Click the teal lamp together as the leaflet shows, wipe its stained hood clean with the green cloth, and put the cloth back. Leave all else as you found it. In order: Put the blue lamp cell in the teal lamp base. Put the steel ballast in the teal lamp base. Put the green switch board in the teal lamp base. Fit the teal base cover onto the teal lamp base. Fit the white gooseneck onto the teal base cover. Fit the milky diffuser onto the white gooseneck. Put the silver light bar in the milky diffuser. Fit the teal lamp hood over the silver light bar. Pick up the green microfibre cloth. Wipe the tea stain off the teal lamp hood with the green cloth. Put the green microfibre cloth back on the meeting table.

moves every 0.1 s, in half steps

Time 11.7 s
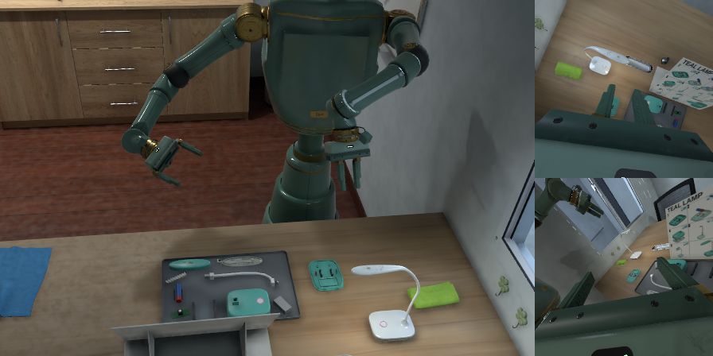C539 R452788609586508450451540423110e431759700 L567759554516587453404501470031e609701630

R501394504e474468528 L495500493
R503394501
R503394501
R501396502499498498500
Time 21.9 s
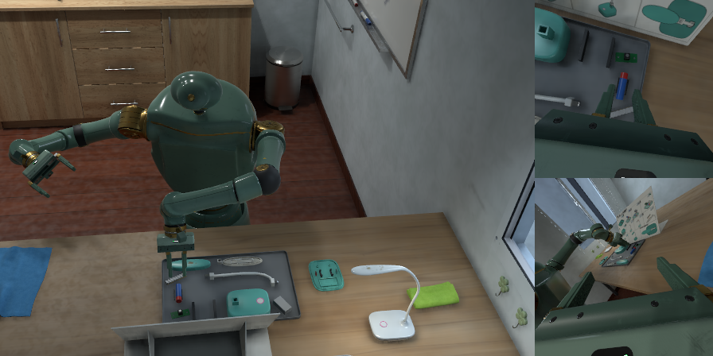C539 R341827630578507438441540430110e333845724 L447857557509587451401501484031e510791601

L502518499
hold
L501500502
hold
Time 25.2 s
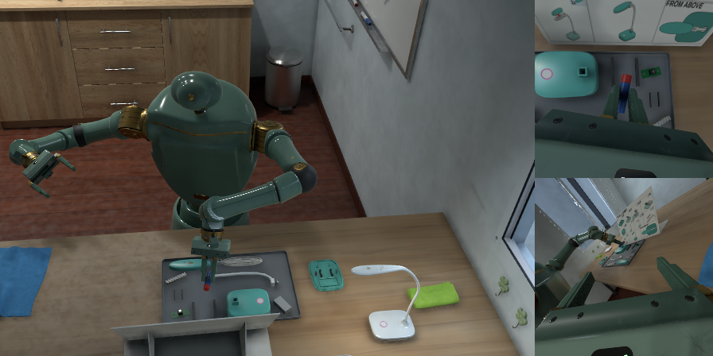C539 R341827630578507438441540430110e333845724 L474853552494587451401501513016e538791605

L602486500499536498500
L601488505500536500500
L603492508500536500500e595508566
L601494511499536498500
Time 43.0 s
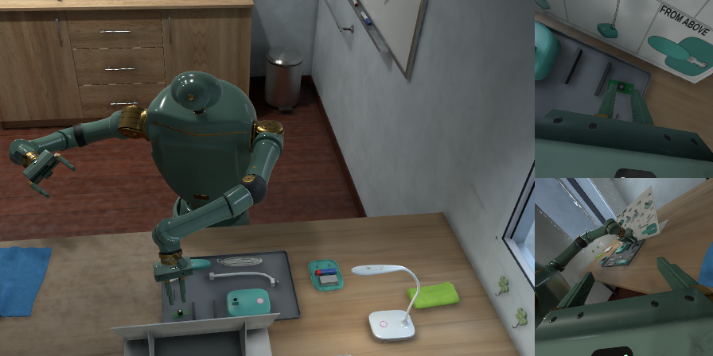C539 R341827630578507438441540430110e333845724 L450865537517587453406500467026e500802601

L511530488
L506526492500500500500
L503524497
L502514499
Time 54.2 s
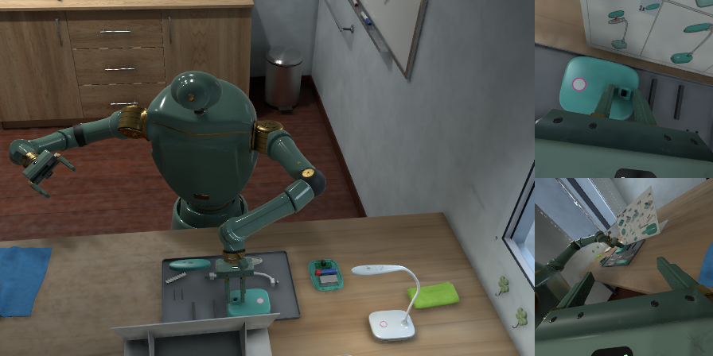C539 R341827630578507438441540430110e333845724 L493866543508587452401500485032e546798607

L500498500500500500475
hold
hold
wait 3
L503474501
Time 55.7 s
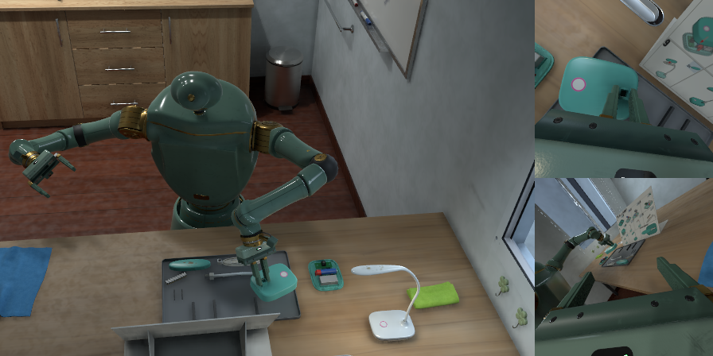C539 R341827630578507438441540430110e333845724 L515851551529587461420500440018e555788614

L579488532499448498500
L577492532502446499500
L577494532502446499500
L577496532500448500500
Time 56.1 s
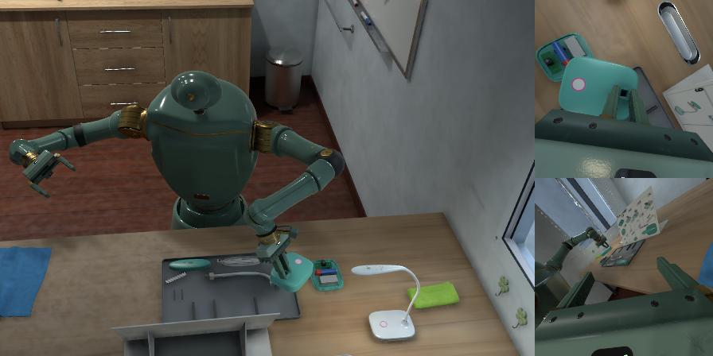C539 R341827630578507438441540430110e333845724 L532849558543587476450500413018e561786619

L577498532499448498500
L575502533501446497500
L573506534502446499500
L571514532500448500500
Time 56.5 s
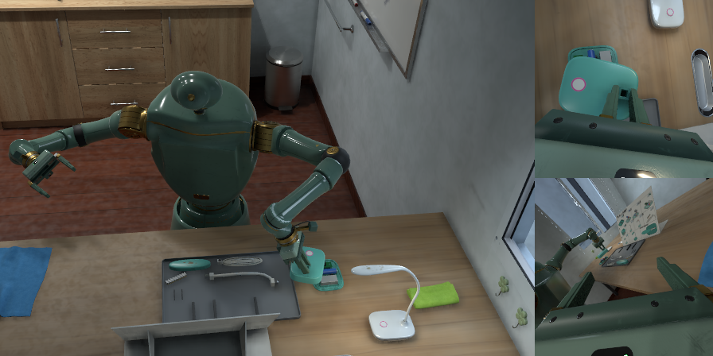C539 R341827630578507438441540430110e333845724 L548849565549587495488501401018e566787623

L566522530499452498500
L548530523501466497500
L531534517500478500500
L513522508500488500500
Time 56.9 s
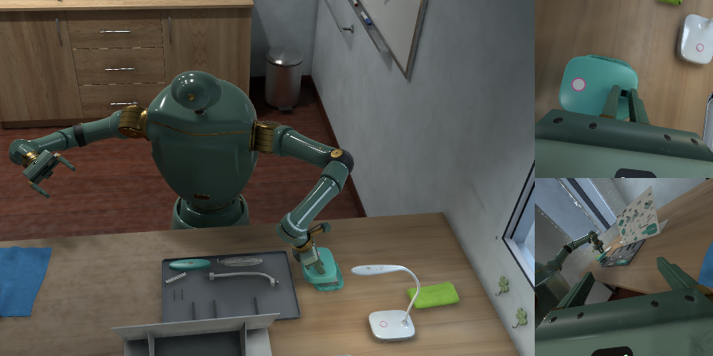C539 R342827630578507438441540430110e333845724 L559856570549587508516501401018e569791625

hold
hold
hold
hold
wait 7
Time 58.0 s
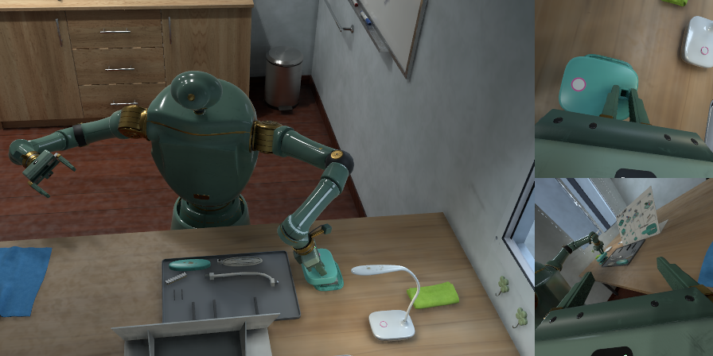C539 R342827630578507438441540430110e333845724 L560857570549586509517501402018e569792624

L515506505
L531514510497500499500
L534518511
L526518508
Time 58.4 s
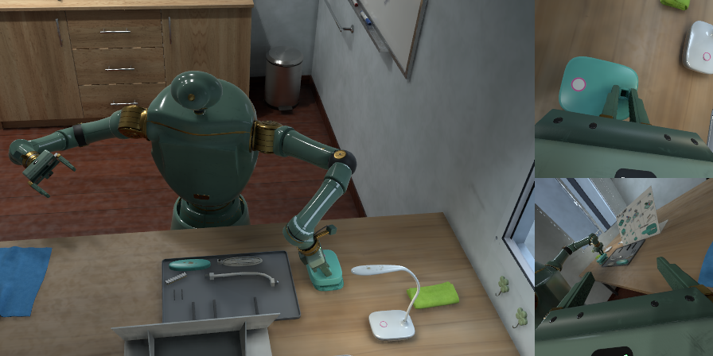C539 R342827630578507438441540430110e333845724 L565860572550586508517500402018e572794627

L514518504
L505518502
L501516502
L500516500
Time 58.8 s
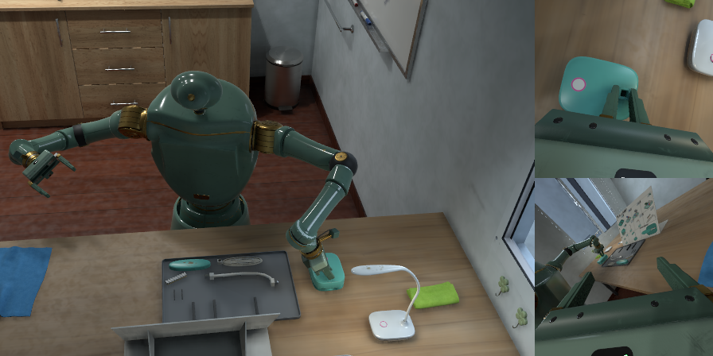C539 R342827630578507438441540430110e333845724 L567864572550586508517500401018e573796628

L500510500
hold
hold
L500508500496500499500
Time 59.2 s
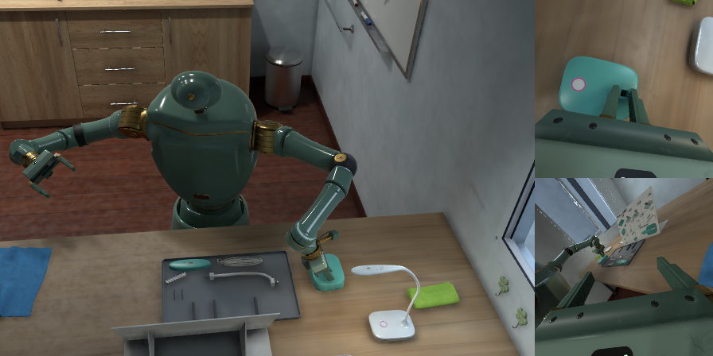C539 R342827630578507438441540430110e333845724 L567865572550586509517500401018e572796627

L500512500493500498500
L500516500493500498500
L502520499494500500500
hold
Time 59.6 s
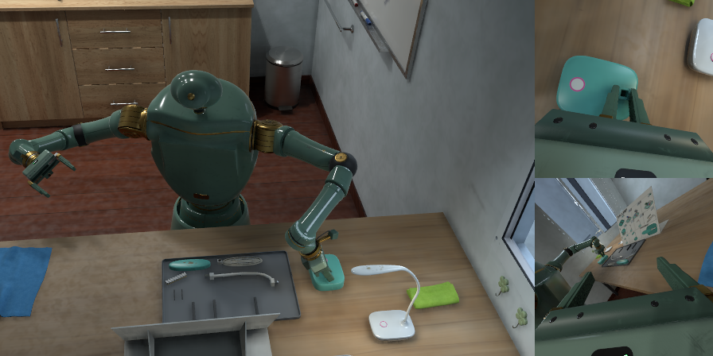C539 R341827630578507438441540430110e333845724 L567865572551586506517497402018e573797628

hold
L501506502503500501500
L499498504505500502500
L499494503
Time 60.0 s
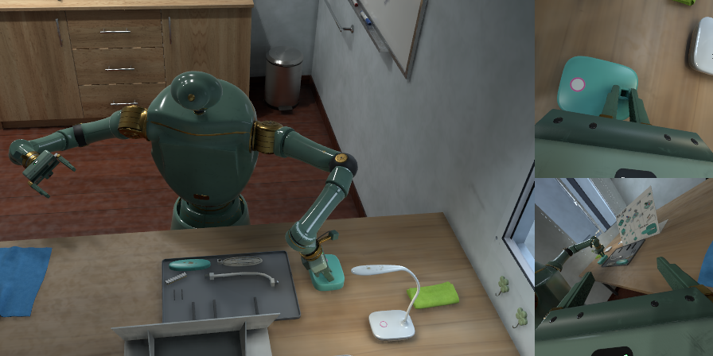C539 R342827630578507438441541430110e333845724 L567865572550586507517499401018e573797628

hold
hold
L499496503502500499500
hold
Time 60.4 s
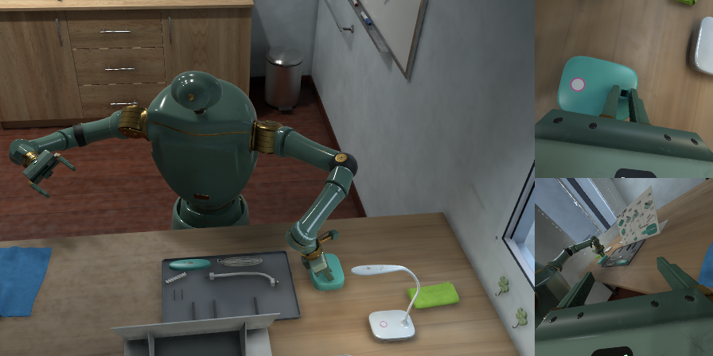C539 R342827630578507438441540430110e333845724 L566865573550586508517499401018e573796628

hold
L500498500500500500510
L500500500500500500508
hold
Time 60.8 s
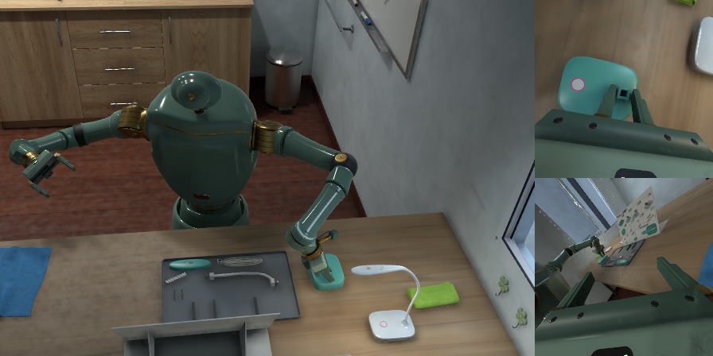C539 R342827630578507438441540430110e333845724 L566865572550586508517499401026e573796628

hold
hold
hold
L500476500
L494456502
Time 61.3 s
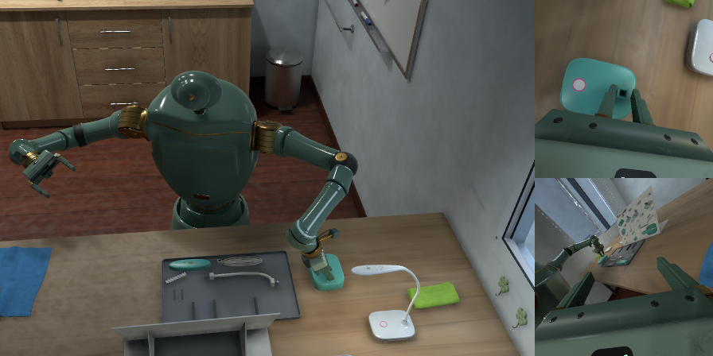C539 R342827630578507438441540430110e333845724 L566862572550586508517499401026e573796628

L463458504498500511500
L432472505495500523496e498486501
L411486506496498531500
L400496505496498535500
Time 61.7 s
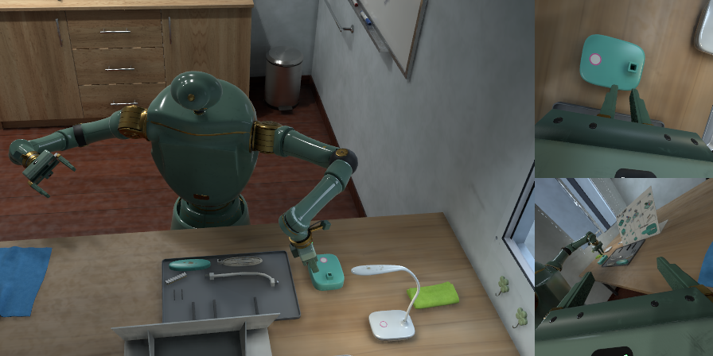C539 R341827630578507438441540430110e333845724 L550856573534594506518500402022e573793628

L396502507494498538500
L394504507493498541500
L394508505493498541500
L396508505493500541500
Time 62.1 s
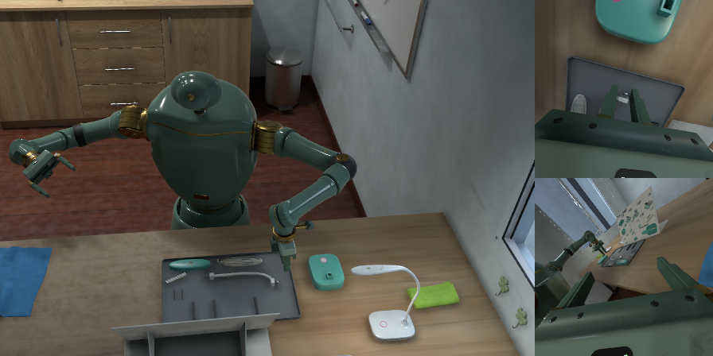C539 R342827630578507438441540430110e333845724 L528858574506600501519500402022e572797627

L394508505491500541500e498522494
L394510505491498541500
L396510507493498541500
L396510507493498541500
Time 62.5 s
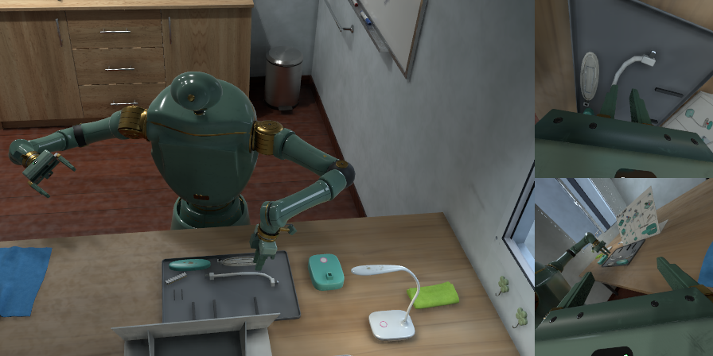C539 R342827630578507438441540430110e333845724 L505860575477597495520500402022e571803625

L398512506491498541500
L405512506492500539500
L421512504494500532500e491526493
L441514502495500523500
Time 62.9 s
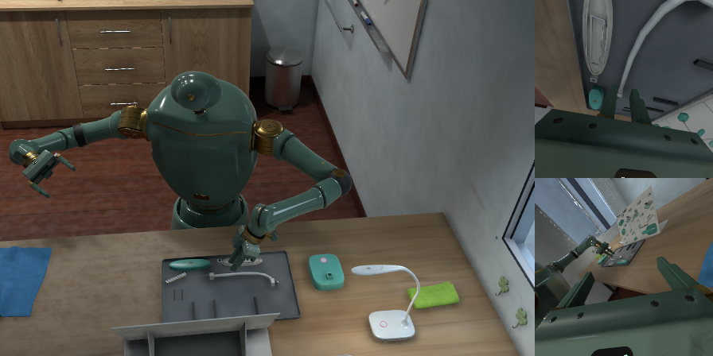C539 R342827630578507438441540430110e333845724 L486863576455589490521500402022e569810623

L469510502496500514500
L490504501
hold
hold
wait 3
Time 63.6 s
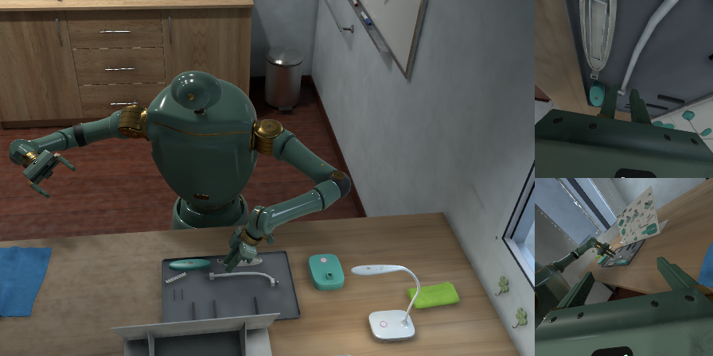C539 R342827630578507438441540430110e333845724 L483864576451586489521500402022e569812623

L490514497
L481528494503502501500
L480532492
L485530495500500500495
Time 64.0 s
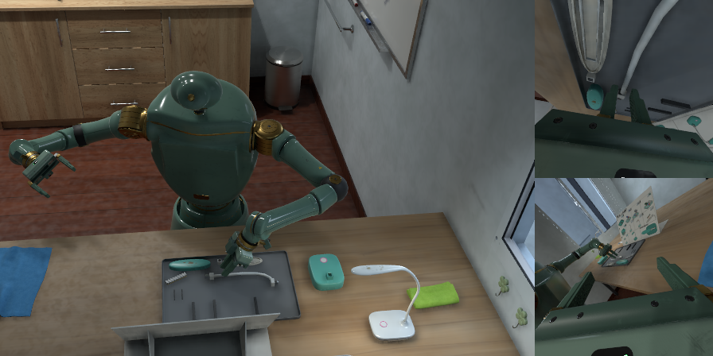C539 R341827630578507438441540430110e333845724 L480869575450586491520501402022e566814621

L493528498
L496524499
L498514501
hold
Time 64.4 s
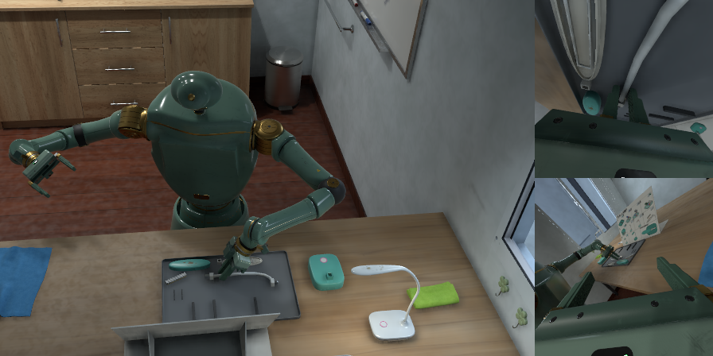C539 R342827630578507438441540430110e333845724 L479873575450586490520501402017e565816620

hold
hold
hold
L498506501500500500483
hold
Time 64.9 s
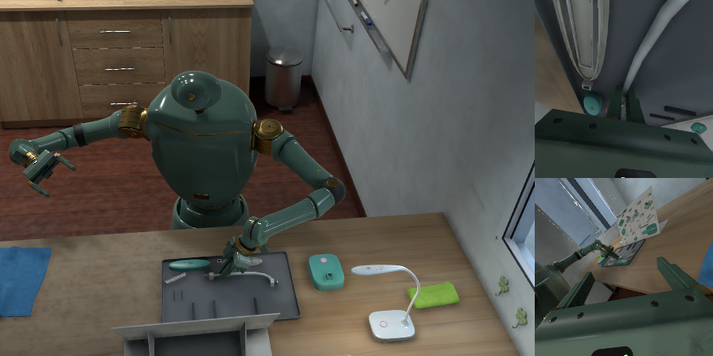C539 R342827630578507438441540430110e333845724 L479873575450586490520501402008e565816620

hold
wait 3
L503482497
L508458493499504498500
L525448481500516489500
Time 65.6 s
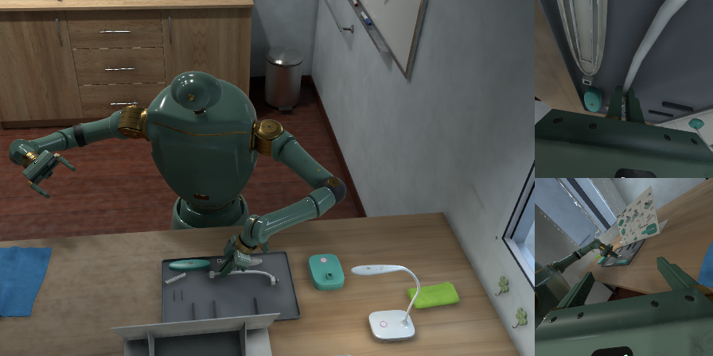C539 R341827630578507438441540430110e333845724 L480869574451586491519500402008e565815620

L542454468500526483500
L553460458499536479500
L560464453497542473500
L563466455494546472500
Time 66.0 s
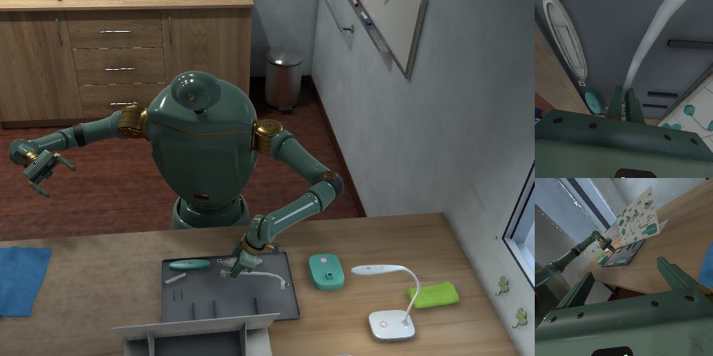C539 R342827630578507438441540430110e333845724 L491860565463593502493499400008e561806616

L563468455492546471500
L563470457490546472500
L564470458488546472500
L563472461485548476500
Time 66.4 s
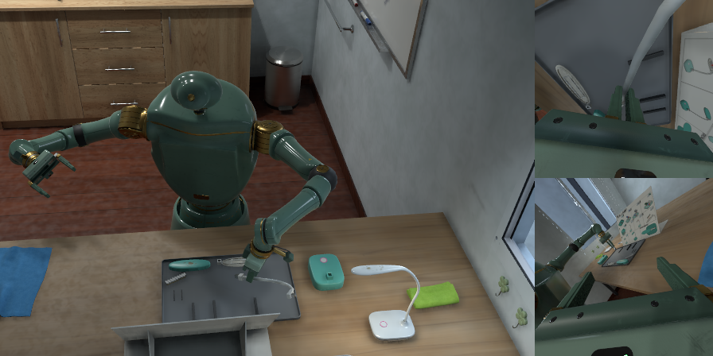C539 R342827630578507438441540430110e333845724 L504853555482598505458497409008e555797612

L561474464483548476500
L561474468479548478500
L560474471478548480500
L559474475477548483500
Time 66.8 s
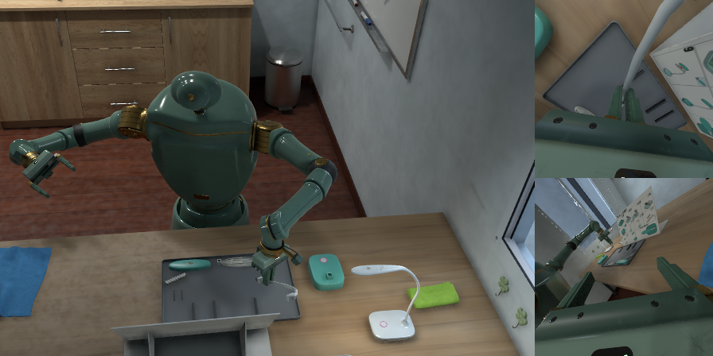C539 R341827630578507438441540430110e333845724 L517848548497600494427494432008e555791613

L557476480476546485500
L555478487476546487500
L552478492475546490500
L551476495474548492500
